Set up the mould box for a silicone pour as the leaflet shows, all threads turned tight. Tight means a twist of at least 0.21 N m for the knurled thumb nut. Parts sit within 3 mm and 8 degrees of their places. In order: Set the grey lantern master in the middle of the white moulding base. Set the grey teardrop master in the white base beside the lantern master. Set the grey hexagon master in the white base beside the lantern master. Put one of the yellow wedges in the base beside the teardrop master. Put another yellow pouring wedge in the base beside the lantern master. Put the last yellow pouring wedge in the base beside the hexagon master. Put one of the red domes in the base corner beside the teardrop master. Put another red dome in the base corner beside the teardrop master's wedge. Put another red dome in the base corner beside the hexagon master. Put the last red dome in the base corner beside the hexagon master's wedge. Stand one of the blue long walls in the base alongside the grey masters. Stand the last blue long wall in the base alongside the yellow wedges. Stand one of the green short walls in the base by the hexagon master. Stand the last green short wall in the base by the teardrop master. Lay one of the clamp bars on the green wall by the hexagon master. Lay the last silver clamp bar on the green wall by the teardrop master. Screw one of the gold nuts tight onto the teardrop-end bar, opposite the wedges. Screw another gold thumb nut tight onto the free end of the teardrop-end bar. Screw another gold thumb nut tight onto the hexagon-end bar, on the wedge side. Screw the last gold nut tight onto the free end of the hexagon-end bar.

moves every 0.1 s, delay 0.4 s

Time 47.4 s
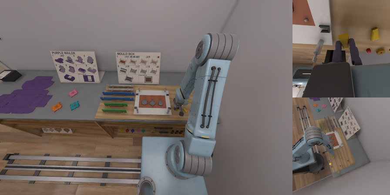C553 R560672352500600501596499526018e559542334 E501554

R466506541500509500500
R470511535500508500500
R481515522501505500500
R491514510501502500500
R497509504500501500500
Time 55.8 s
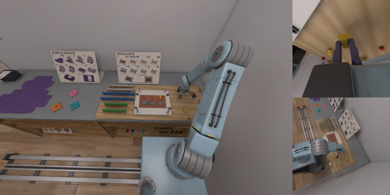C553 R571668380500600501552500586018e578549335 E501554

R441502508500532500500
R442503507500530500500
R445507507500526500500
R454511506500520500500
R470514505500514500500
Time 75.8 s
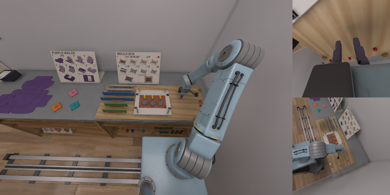C553 R578666378500600500529500596027e584548332 E501554

R540511521
R527514514
R513515506
R504509502
R501503501
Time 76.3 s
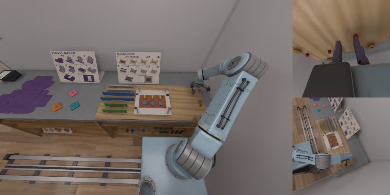C553 R604667392500600500529500596027e600561333 E501554

hold
hold
hold
R499503501
R499508502
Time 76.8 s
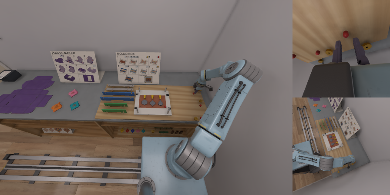C553 R614673397500600500529500596027e604568336 E501554

R500512502
R500513502
R500513502
R500512502
hold
R501502500
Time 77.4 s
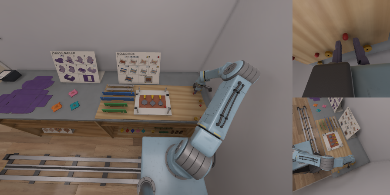C553 R614676397500600500529500596027e604570337 E501554

hold
R500500500500500500484
hold
R500500500
hold
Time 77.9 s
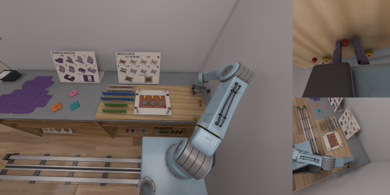C553 R614681398500600500528500596027e605574339 E501554

hold
hold
R500500500500500500495
R500500500500500500504
hold
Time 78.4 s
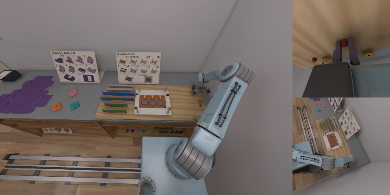C553 R614681398500600500528500596015e605574339 E501554

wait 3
R500497500
R499493500
R496483499500498500500
R488475498500496500500
R470471496500493500500
R451473494500490500500
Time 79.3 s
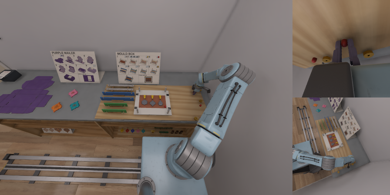C553 R614680398500600500528500596015e605574339 E501554

R441482492499488500500
R437491491499486500500
R435497491500486500500
R435499491500486500500
R436501491500486501500
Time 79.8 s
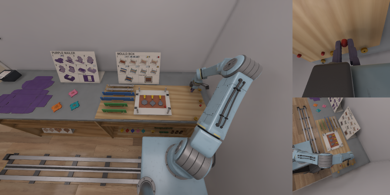C553 R605669397500600501520499598015e598562336 E501554

R437503491500487501500
R441507491499489500500
R446510492500490500500
R463514495500493500500
R481516497
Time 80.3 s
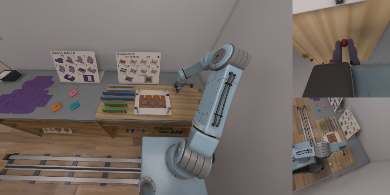C553 R570665392500600500495500600015e580553339 E501554

R493513499500499500500
R498506500
R500503500
hold
hold
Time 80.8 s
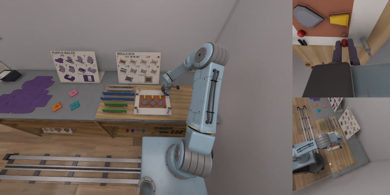C553 R544671388500600500477500597015e566555345 E501554

hold
R500501500
R500503500
R500505500
R500506500
R500506500
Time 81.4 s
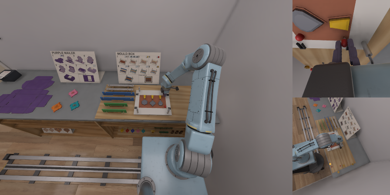C553 R543674388500600500477500597015e566556346 E501554

R500506500
R500506500
R500504500
R500502500
hold
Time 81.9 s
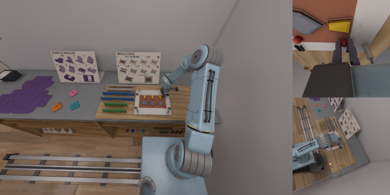C553 R543676388500600500477500597015e565558347 E501554

hold
R500501500499500500510
R500501500499500500508
hold
hold
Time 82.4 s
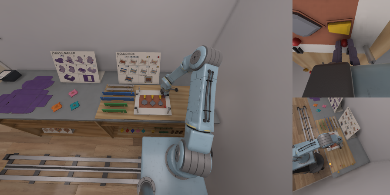C553 R543678388500600500477500597015e565559348 E501554

hold
hold
R500492500
R502484498500501500500
R513478495500510500500
R526476493500520500504
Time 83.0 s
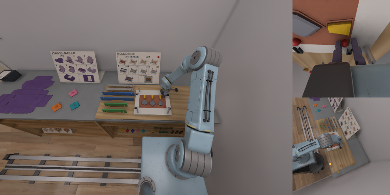C553 R543678388500600499477501597023e565559348 E501554

R544480488500533500500
R556488484500543500500
R561495483500549500500
R562498483500552500500
R560499484500553500500
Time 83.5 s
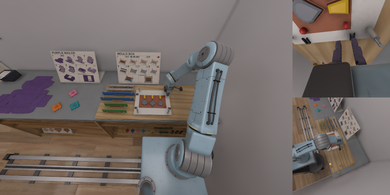C553 R548669386500600500492500600023e568552342 E501554

R558500484500552500500
R560502483500552500500
R561503483500551500500
R559506484500545499500
R553511486499537499500
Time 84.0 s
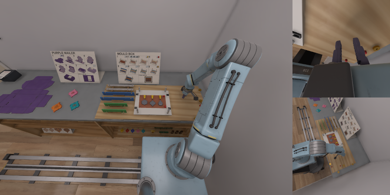C553 R584666376500600500581500558027e580546332 E501554

R537515490500525500500
R518516494500513500500
R506510498500505500500
hold
hold
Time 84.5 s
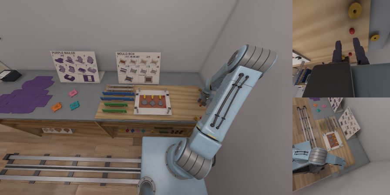C553 R613669369500600500599500483027e592549329 E501554

hold
hold
hold
R500504501
R501508501
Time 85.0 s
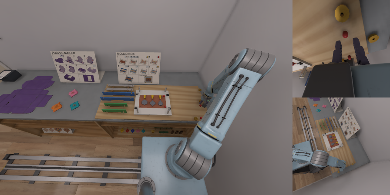C553 R618673367500600501596500471027e596553330 E501554

R501511501
R501513500
R501514500
R502511500
R501507500
R500502500
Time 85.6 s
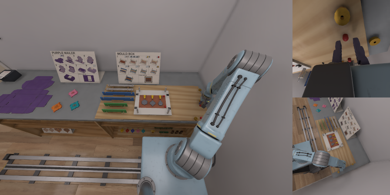C553 R618677367500600500596500472027e596555331 E501554

hold
R500500500500500499485
R500500500
hold
hold
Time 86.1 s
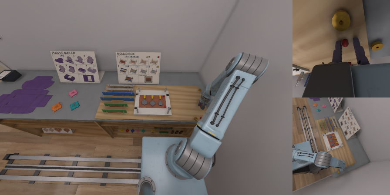C553 R618681367500600500596500472027e598559333 E501554

R500500500500500501495
hold
R501500500500500500495
R500500500500500500504
hold
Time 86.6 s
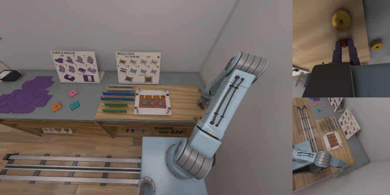C553 R618681367501600500596500472015e597558333 E501554

hold
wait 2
R500497500
R499493500
R495483500500501500500
R487474500
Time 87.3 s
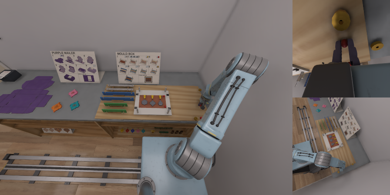C553 R618681367500600500596500472015e598558333 E501554

R469471499500502500500
R451475499500503500500
R439483499500503500500
R436491499499503500500
R434497499499503500500
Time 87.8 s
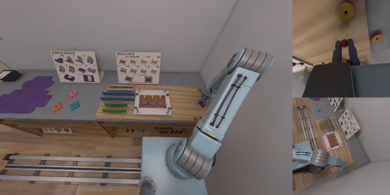C553 R614672367500600501595500470015e594553331 E501554

R434499498500504500500
R435500498500504500500
R434500499500504501500
R433500499500504501500
R434500498500504500500
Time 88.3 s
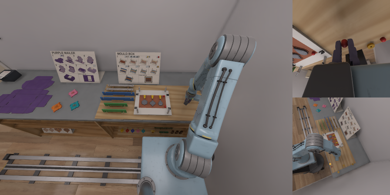C553 R580666366500600501593500464015e571542331 E501554

R434500498500504500500
R434501498500504500500
R435501499500504500500
R435500499501503500500
R434500499501503501500
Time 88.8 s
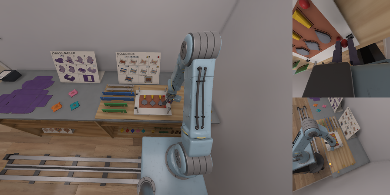C553 R544666365500600501590500457015e545540333 E501554

R435503498500503501500
R439507499500503500500
R446510499
R463514499500501500500
R481516500500501501500
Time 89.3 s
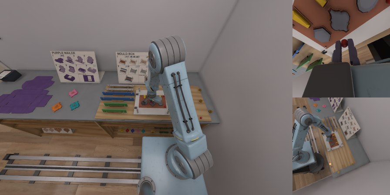C553 R508666365500600502587501450015e518542328 E501554

R493512500
R498507500
R500503500
hold
hold
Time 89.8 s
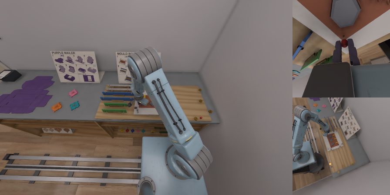C553 R487672364500600501585501448015e501550326 E501554

R501501500
R501503500
R501504500
R500505500501500500500
R500506500
R500506500
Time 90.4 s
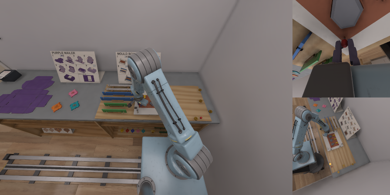C553 R487674364499600502585501448015e500551327 E501554

R500505500
R500505500
R500504500
hold
hold
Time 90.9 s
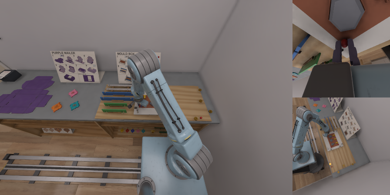C553 R487677364499600502585502448015e500553328 E501554

R500501500500500500510
R500501500500500500508
hold
hold
hold
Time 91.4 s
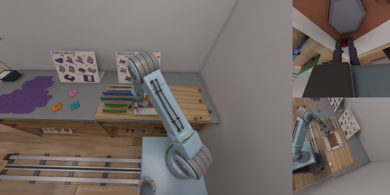C553 R487678364499600502585502448015e500554329 E501554

hold
R499493500
R499484500
R505473499
R514466498500501499504
R531466495500503500500
R548471491499503500500
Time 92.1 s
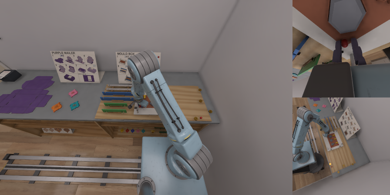C553 R487677364499600502585502448023e500553328 E501554

R560480488499503500500
R562490487500503500500
R562497487500504500500
R563499487499504500500
R564500487499504500500
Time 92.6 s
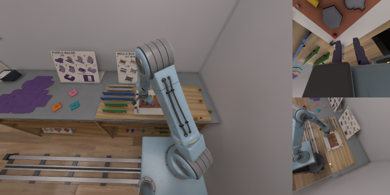C553 R500661362500600502584501445027e511540321 E501554

R564500487500504499500
R564500487500505499500
R562500487499504500500
R564500487499504500500
R564500487500504500500
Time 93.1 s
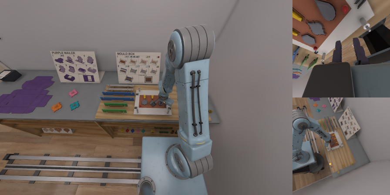C553 R531658355499600501580501440027e534532322 E501554

R564501487500504500500
R565502487500504499500
R563505487500504499500
R561510488499504500500
R555520489499503500500
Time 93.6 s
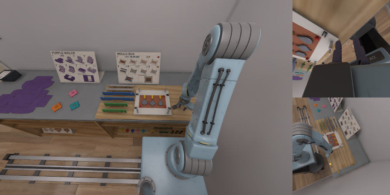C553 R569658348500600501575501434027e559531321 E501554

R544528491500502500500
R526529495500502499500
R511524498
R501513500
hold
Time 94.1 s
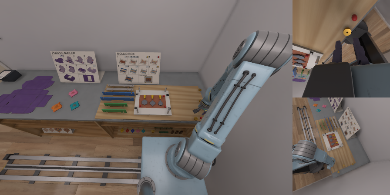C553 R603663341500600500570500429027e583536318 E501554

hold
hold
hold
R500503500
R500507500
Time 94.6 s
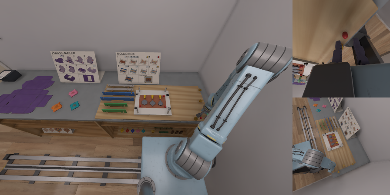C553 R610673339501600500569500428027e593544322 E501554

R501511500
R501513500
R501513499
R501511499
R501507499
hold
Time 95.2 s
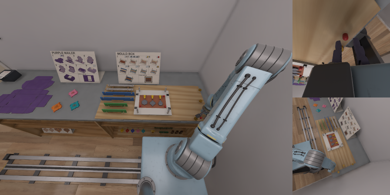C553 R610676339501600500569499428027e595546324 E501554

hold
R500499500500500500484
hold
hold
hold
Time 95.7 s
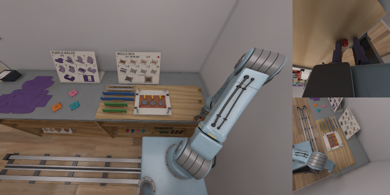C553 R611681339501600500569499428027e598550326 E501554

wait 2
R500497500500500500495
R499493500
R495483502500501500500
R488474506500503500500
R471471513500504500500
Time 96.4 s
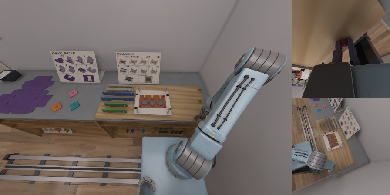C553 R611681339501600500569499428015e598550326 E501554

R453475520500505501500
R444484525500506500500
R440492527500507500500
R439497528501507500500
R440499527501507500500
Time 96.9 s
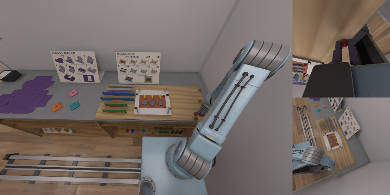C553 R604670342501600500566500425015e587542324 E501554

R440500526500508500500
R440500526500508500500
R439500528501508501500
R439501527501508500500
R439501527501508500500
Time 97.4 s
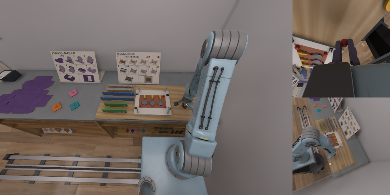C553 R571665356501600501556501417015e558538330 E501554

R439500527501508500500e452513499
R440500528500508500500e455515498
R439500528500508500500e455518497
R438501527501507500500
R441503526501506500500
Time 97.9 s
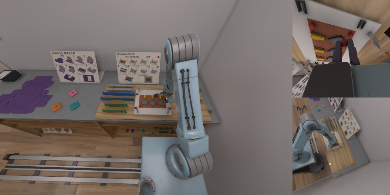C553 R538666371501600502542501409015e529543333 E501554

R444506526501506500500
R451510523501505500500
R466514515
R483517508500501501500
R494512504500501501500
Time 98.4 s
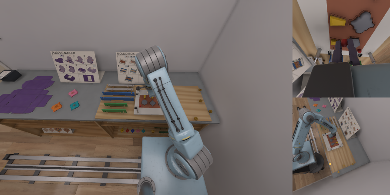C553 R505666386501600502529502404015e504553332 E501554

R499507501
R500503499
R501502500
hold
R500500500
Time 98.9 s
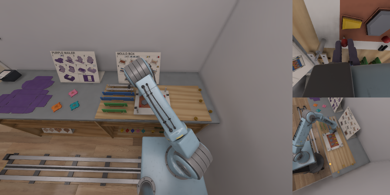C553 R489673393501600502523502403015e494565334 E501554

hold
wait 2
R500502500
R500504500
R500505500
R500506500
